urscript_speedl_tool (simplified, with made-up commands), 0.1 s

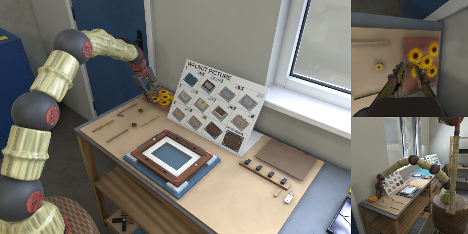R -130 748 1225, 23 94 26, 63 -34 69, 30. Camera 1597, -1 58 81, 100 2 0

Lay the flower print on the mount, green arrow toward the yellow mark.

speedl(in_tool([-0.005, -0.011, 0.032, 0.00, 0.00, 0.00]), a=5)
rq_move(197)
